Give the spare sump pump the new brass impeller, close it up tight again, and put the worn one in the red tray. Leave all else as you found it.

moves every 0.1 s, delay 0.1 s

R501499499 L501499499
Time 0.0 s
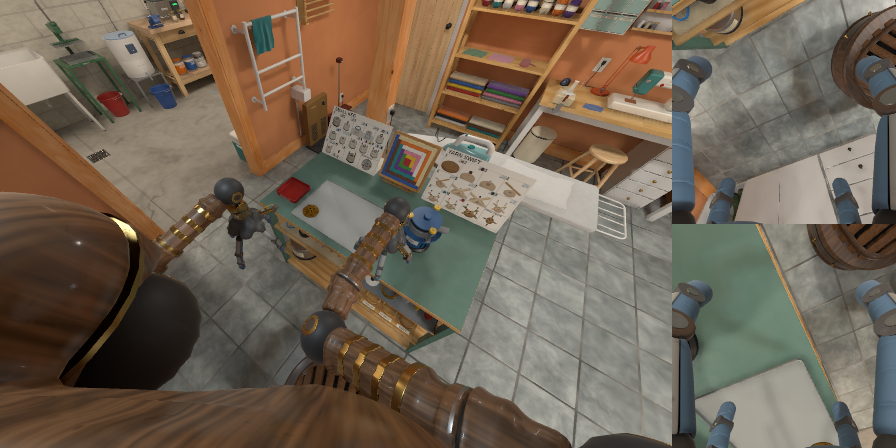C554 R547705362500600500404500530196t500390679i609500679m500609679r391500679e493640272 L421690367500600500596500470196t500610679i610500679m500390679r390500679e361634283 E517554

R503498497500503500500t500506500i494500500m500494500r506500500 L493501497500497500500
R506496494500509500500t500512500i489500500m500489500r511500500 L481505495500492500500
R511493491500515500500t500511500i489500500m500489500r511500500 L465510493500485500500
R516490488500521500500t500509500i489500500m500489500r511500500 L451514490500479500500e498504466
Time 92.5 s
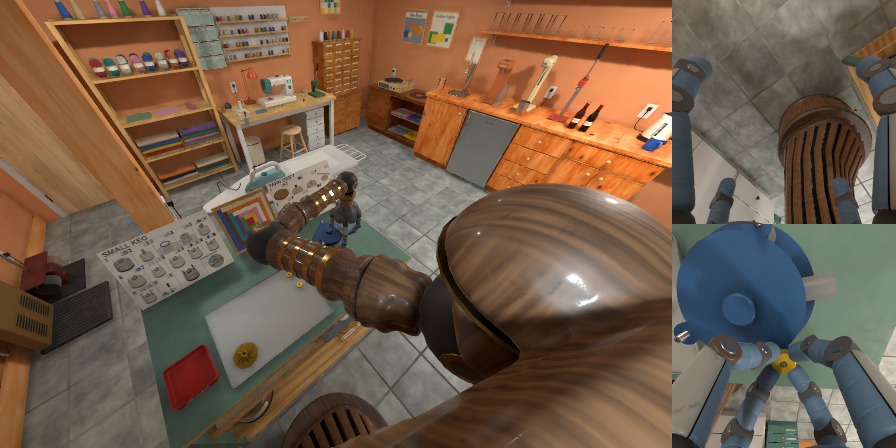C546 R510695427500600500600500507020t500480678i519500677m500520677r480500677e459609338 L383731151500600500424500566196t500610679i610500679m500390679r390500679e485646137 E464546

R502498499500450500500
R502498499500451500500
R502499499500451500500e508516496
R502499499500450500500
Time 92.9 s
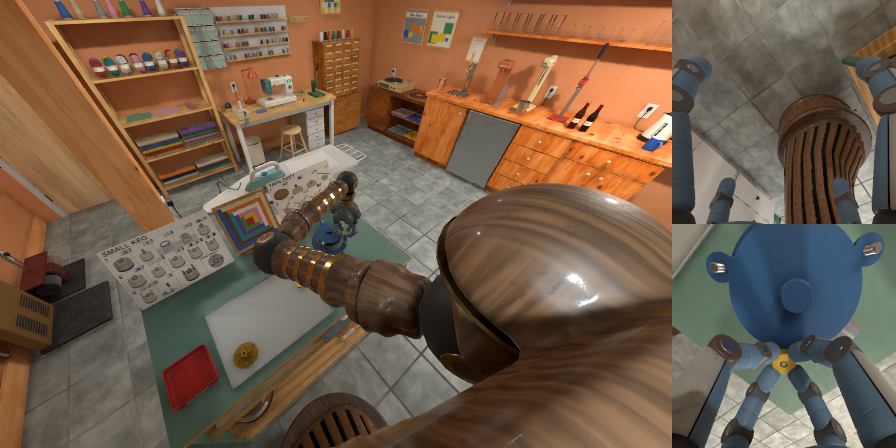C546 R510695427500600500568500574020t500480678i519500677m500520677r480500677e461616336 L383730151500600500425500566196t500610679i610500679m500390679r390500679e486646136 E464546

R502499499500450500500
R502499500500450500500e509517497
R502499500500451500500
R502498500500451500500
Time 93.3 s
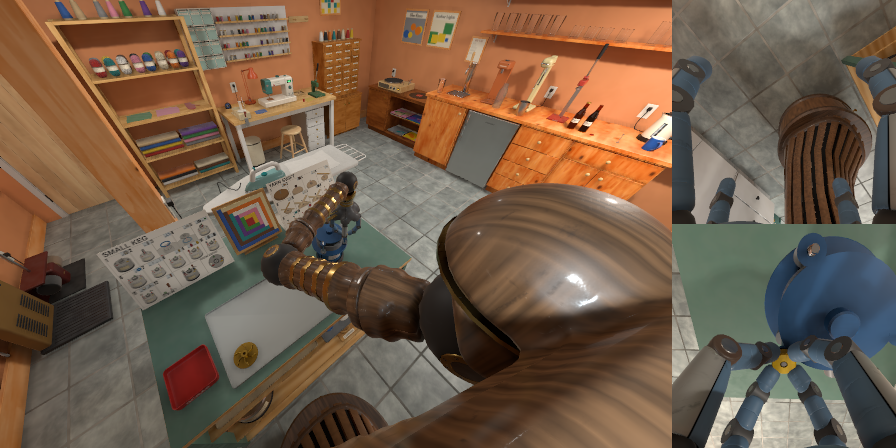C546 R510695427500600500498500600020t500480678i519500677m500520677r480500677e465624334 L383731151500600500424500566196t500610679i610500679m500390679r390500679e485646137 E464546

R502499500500450500500e513518497
R502499500500449500500
R502498500500448500500e515518497
R502498500500448500500
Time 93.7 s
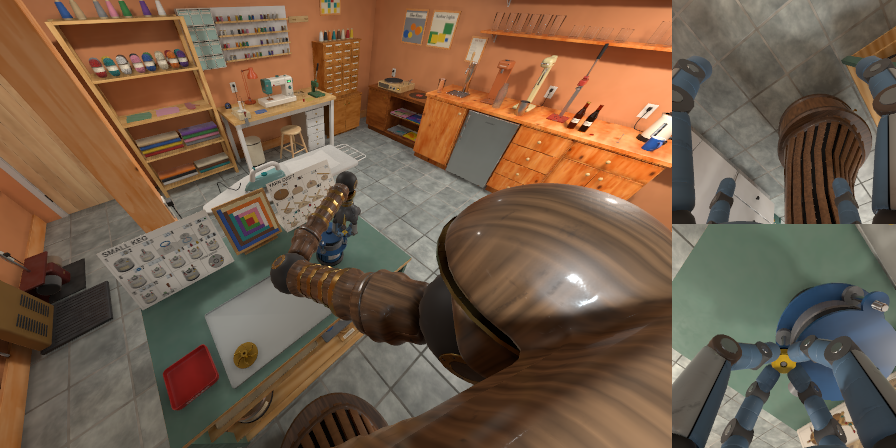C546 R510695427501600500429500571020t500480677i519500677m500520677r480500677e470633331 L383731151500600500424500566196t500610679i610500679m500390679r390500679e485646137 E464546

R502499500500448501500e517518498
R502498500500448501500
R501498500500448500500t500510495i485498492m501485492r515502492e518517498
R501499500500448500500t500502499i496500498m500496498r504500498
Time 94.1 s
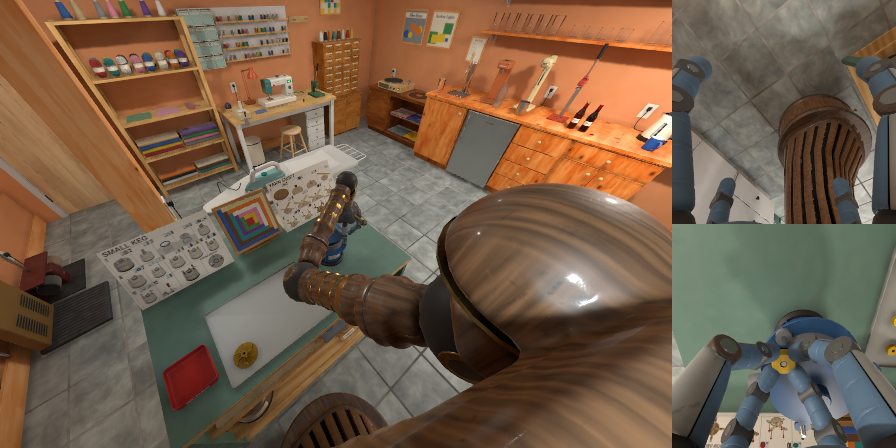C546 R510695427500600500400500498020t500480677i519500677m500520677r480500677e478641330 L383731151500600500424500566196t500610679i610500679m500390679r390500679e485646137 E464546

R501499500500458500500t500499500i501500500m500501500r499500500e515512498
R502499500501496501500t500499500i501500500m500501500r499500500
R501499500501534501500t500498500i502500500m500501500r499500500e486488502
R501499499500550500500t500498499i502500499m500502499r498500499
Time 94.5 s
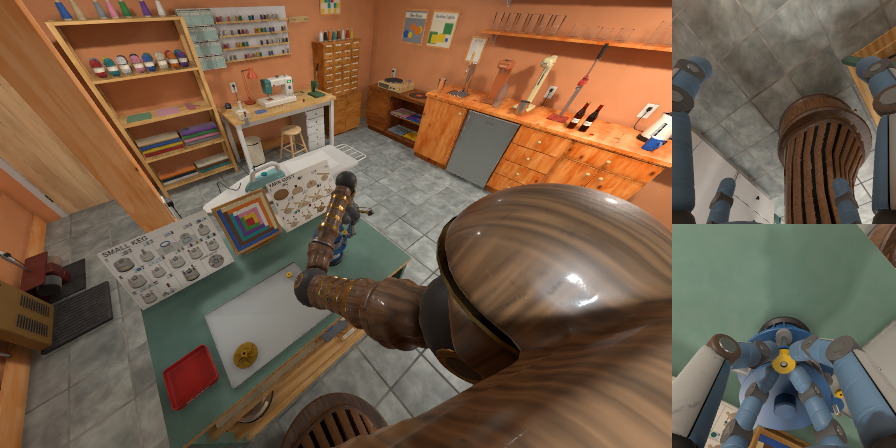C546 R510695427500600500412500452024t500479678i521500678m500522678r478500678e483646329 L383731151500600500424500566196t500610679i610500679m500390679r390500679e485646137 E464546

R501499499500553500500t500495500i505500500m499504500r495499500e480481504
R501500500500553500500t500495500i506500500m499506500r494500500
R500499500500552500500t500496501i505500501r495500501e482480505
R501499499499552499500t500498501m500503501r498500501
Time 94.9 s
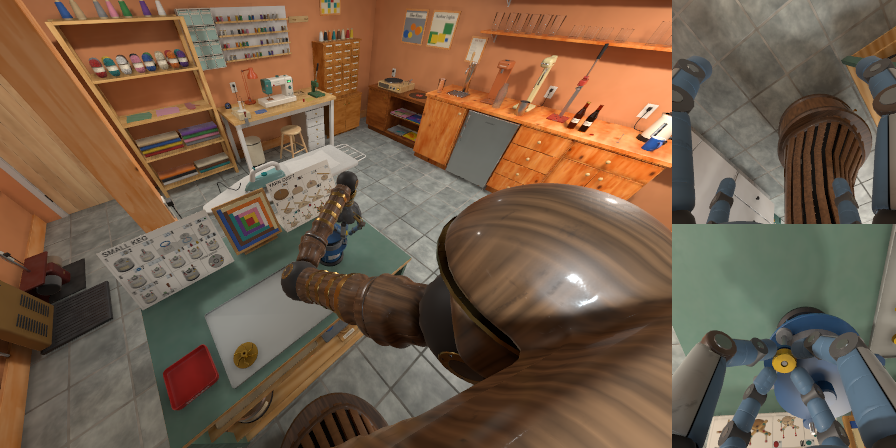C546 R510695427500600500404500528033t500474678i526500678m500526678r474500678e475638331 L383731151500600500425500566196t500610679i610500679m500390679r390500679e485646137 E464546

R501499499499552499500i501500501e485479505
R501499499500551500500
R500499499500550500500e487480505
R501499499500550500500t500499500
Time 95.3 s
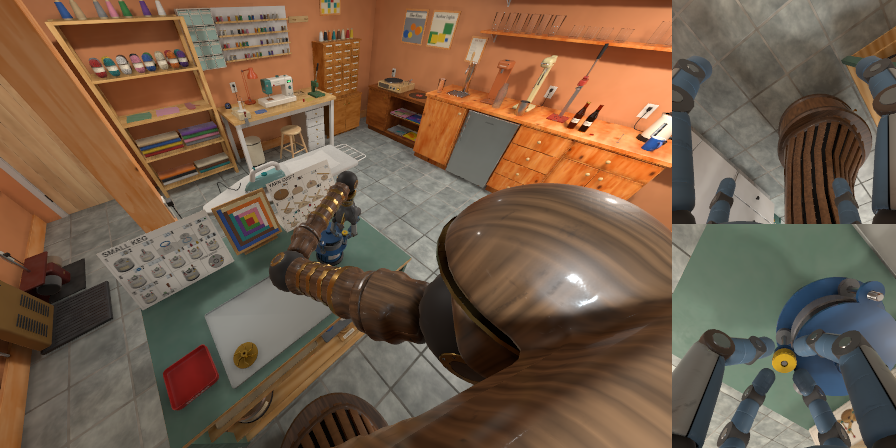C546 R510695427500600500453500588038t500472679i529500679m500529679r471500679e468629333 L383731151500600500424500566196t500610679i610500679m500390679r390500679e485646137 E464546

R501499500500550500500e489480506
R502499500500549499500
R501499500500549499500
R501500499500550500500e492481506
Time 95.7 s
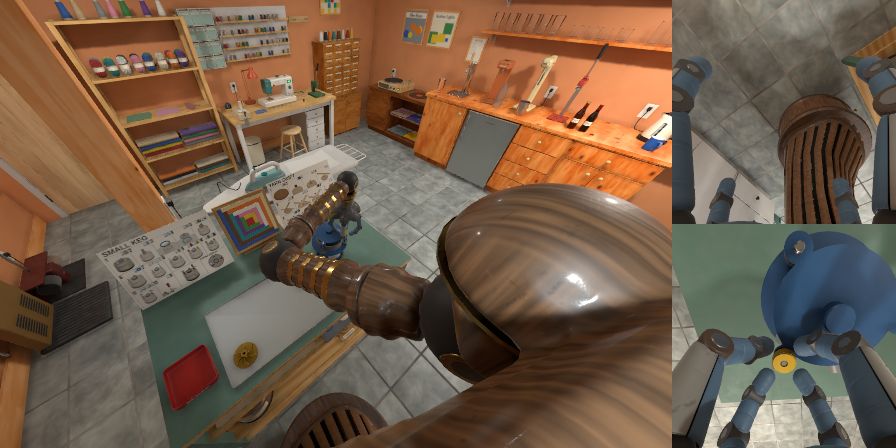C546 R510695427500600500527500596039t500471679i529500679m500529679r471500679e463621335 L383731151500600500424500566196t500610679i610500679m500390679r390500679e485646137 E464546

R501500499500550500500
R501499500500549500500
R501499500500549500500e495482506
R501499500500550500500
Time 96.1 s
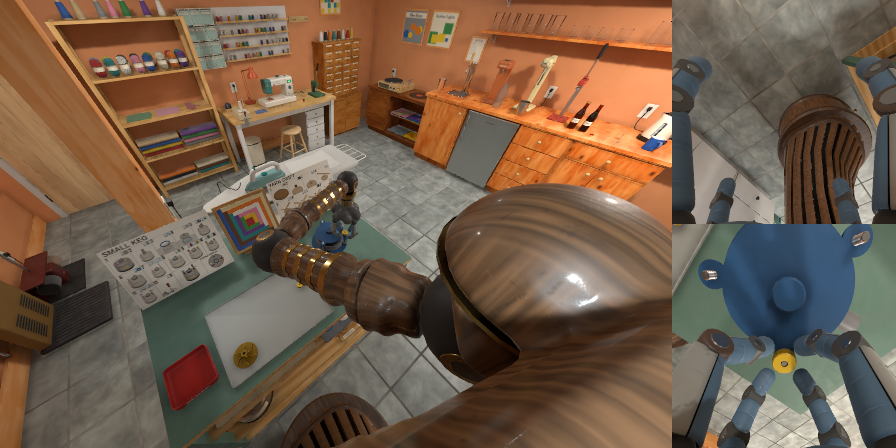C546 R510695427500600500586500551039t500471679i529500679m500529679r471500679e460613337 L383731151500600500424500566196t500610679i610500679m500390679r390500679e485646137 E464546

R501499499500549500500
R501499499500548500500e496485504
R501499499500547500500
R501499499500547499500
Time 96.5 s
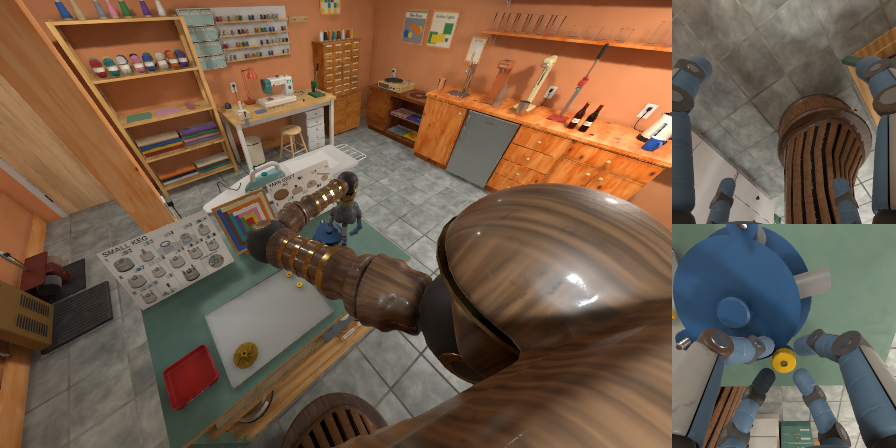C546 R510695427499600500598501479039t500471679i529500679m500529679r471500679e458606340 L383731151500600500424500566196t500610679i610500679m500390679r390500679e485646137 E464546

R501500500500547499500e497486504
R500499500500547500500
R501499500500548500500
R502499499500548500500e498488503
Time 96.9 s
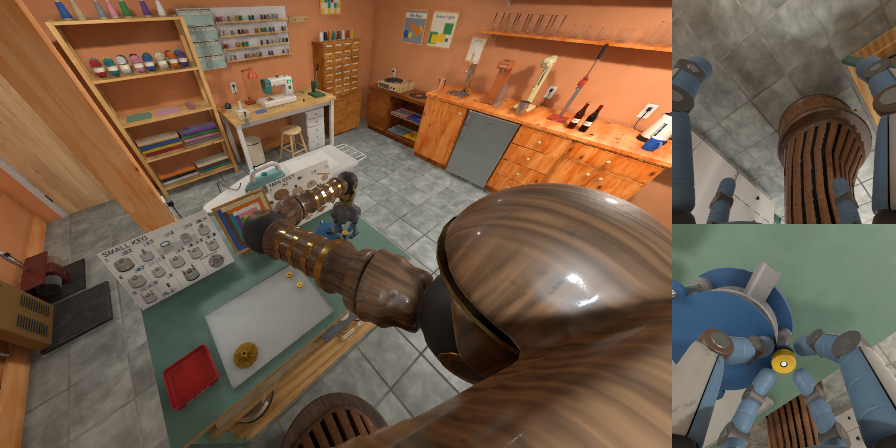C546 R510695427500600500559500419039t500471679i529500679m500529679r471500679e457600342 L383731151500600500424500566196t500610679i610500679m500390679r390500679e485646137 E464546

R501499499500547500500
R501499499500547500500t500506500i494500500m500494500r505500500
R501500499500547500500t500511500i489500500m500489500r511500500e499489503
R501499500500542500500t500503499i495500498m500495498r505500498e500481507
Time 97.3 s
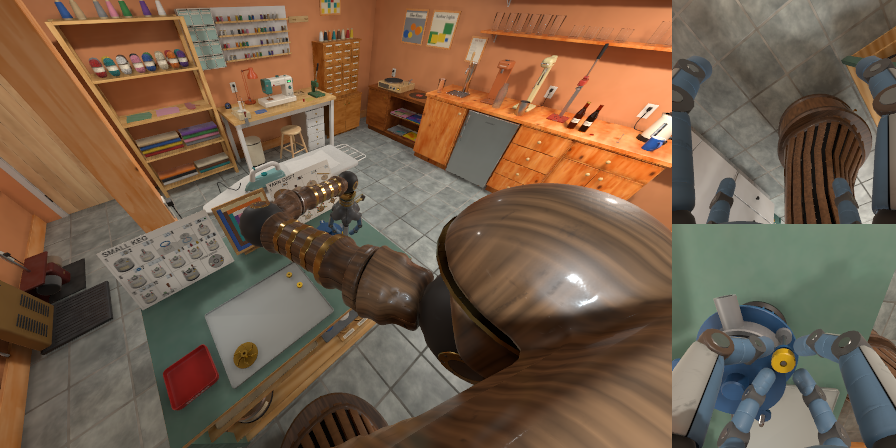C546 R510695427500600500490500400037t500472679i528500679m500528679r472500679e457595343 L383731151500600500424500566196t500610679i610500679m500390679r390500679e485646137 E464546

R501499500500524499500t500501500i498500500m500498500r501500500
Rt500501500i499500500m500496500r501500500
R501500499500500500500t500507497i491500496m500490496r509500496
Rt500513493i481500490m500481490r519500490
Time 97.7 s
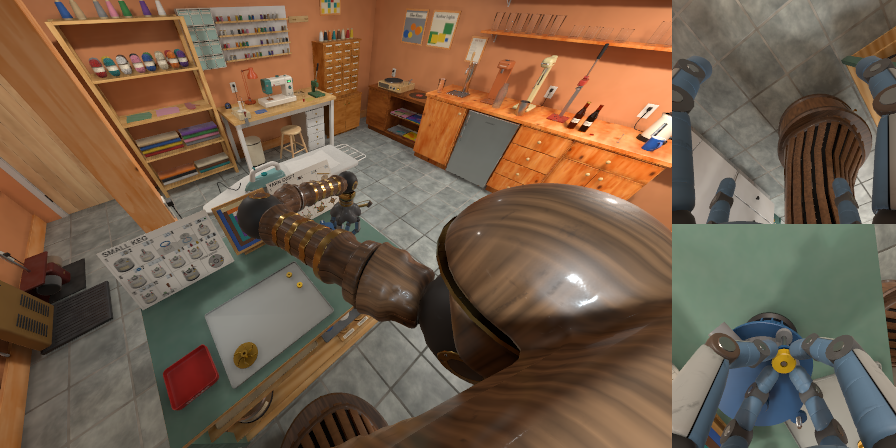C546 R510695427501600500453500412026t500477679i522500679m500523679r477500679e456590345 L383731151500600500424500566196t500610679i610500679m500390679r390500679e485646137 E464546

R501500500500493500500t500516491i477500486m500477485r523500486
R501499500500475500500t500513493i481500489m500481488r520500489e500503499
R501498500500460500500t500511494i483500491m501483490r517500491
R501498500500454500500t500510495i485499492m501484492r516501492e500507497
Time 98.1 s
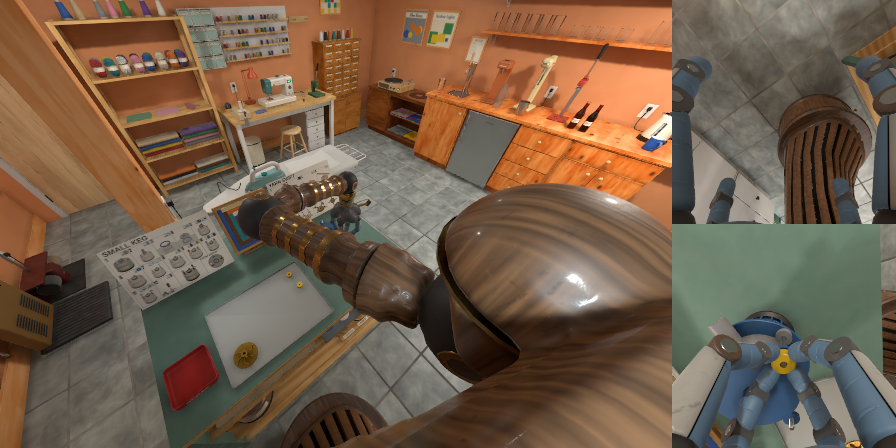C546 R510695427500600500468500405020t500480678i519500678m499520678r480499678e456591345 L383731151500600500425500566196t500610679i610500679m500390679r390500679e485646137 E464546

R501498499500452500500m502485492r515501492
R501499499500452501500t500509495i486499492m502486492
R501499499500452501500e501509498
R501499499500453500500i487499493r514502493
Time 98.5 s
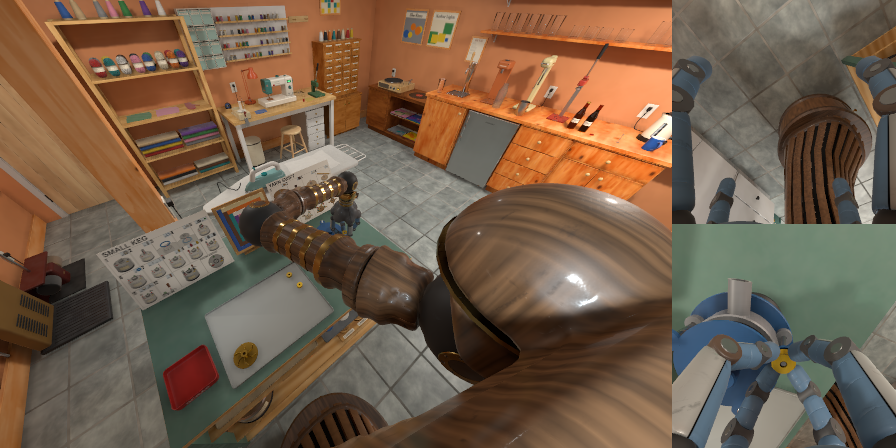C546 R510695427500600500539500408021t500480678i520500678m499520678r479499678e457596343 L383731151500600500424500566196t500610679i610500679m500390679r390500679e485646137 E464546

R501499499500453500500m501487493
R501498499500452500500t500509496e502511497
R501499499500452500500
R501499499500453500500
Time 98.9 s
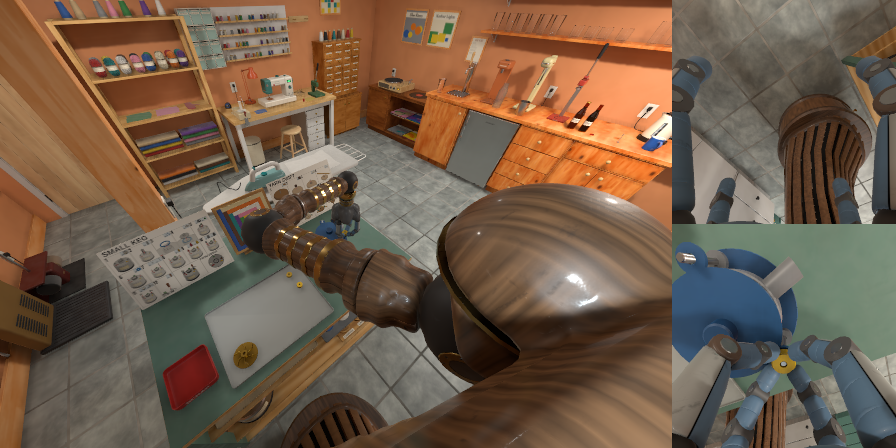C546 R510695427500600500590500457021t500480678i520500678m499520678r479500678e457600341 L383730151500600500424500566196t500610679i610500679m500390679r390500679e485646137 E464546

R501499499500453501500e503512497
R501499499500452501500
R501499499500452500500e504513497
R501499499500451500500
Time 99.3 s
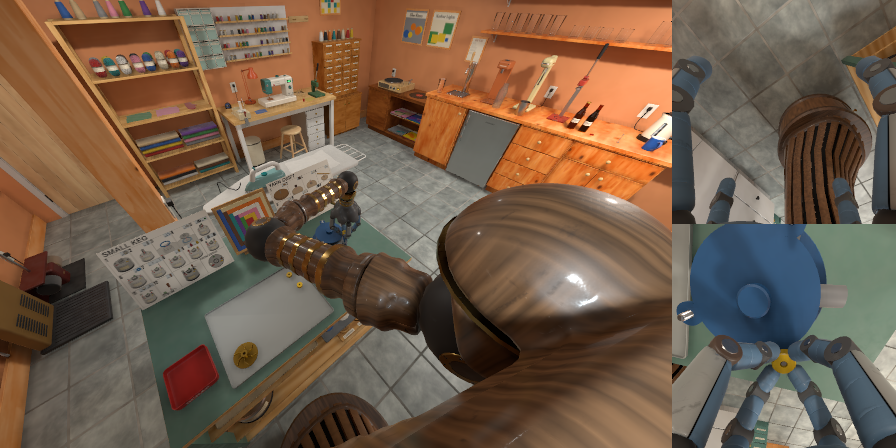C546 R510695427500600500596500528021t500480678i520500678m500520678r479500678e458606339 L383731151500600500424500566196t500610679i610500679m500390679r390500679e485646137 E464546

R502499499500451500500
R502499499500451500500e505515496
R502499499500450500500
R502499500500450500500
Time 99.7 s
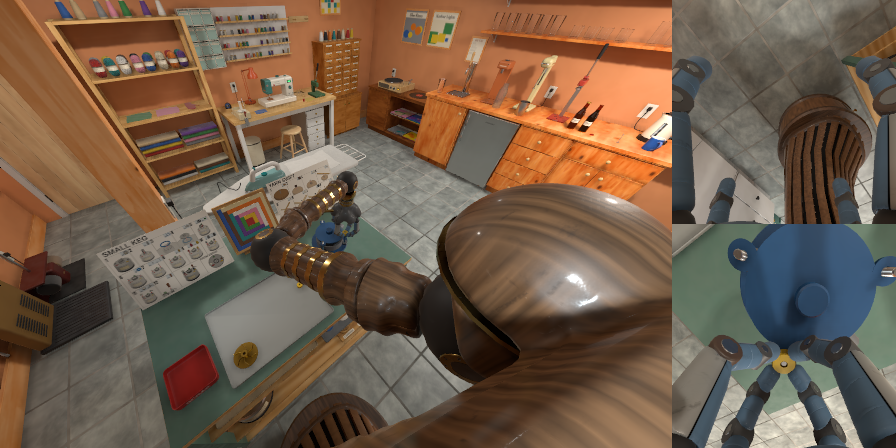C546 R510695427500600500551500586021t500480678i520500678m500520678r480500678e460613337 L383731151500600500424500566196t500610679i610500679m500390679r390500679e485646137 E464546

R502499500500450500500e507516496
R501499500500450500500
R501499500500451500500
R502499500500451501500e510517496
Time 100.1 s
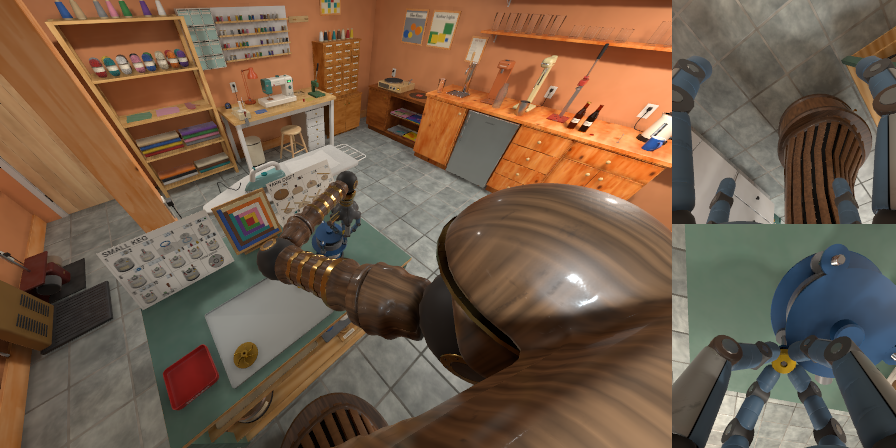C546 R510695427501600500477500597021t500480678i520500678m500520678r480500678e463621335 L383731151500600500424500566196t500610679i610500679m500390679r390500679e485646137 E464546

R502499500500450501500
R502499500500450500500e512518496
R501499499500449500500
R501499500500448501500e514519496
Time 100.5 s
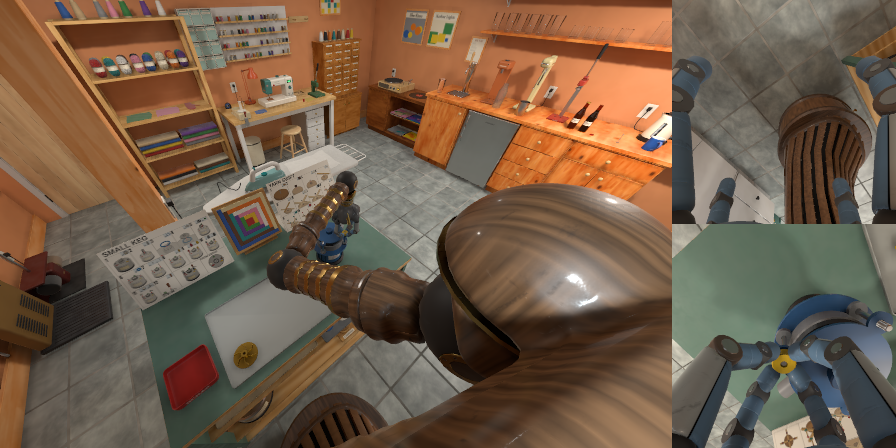C546 R510695427501600500416501555021t500480678i520500678m500520678r480500678e468629333 L383731151500600500424500566196t500610679i610500679m500390679r390500679e485646137 E464546

R502499500500448501500
R501499500500448500500t500506497i491499496m501491496r509501496e515518496
R501499499500448500500t500501499i498500499m500498499r502500499
R501499499500458501500t500499500i501500500m500501500r499500500
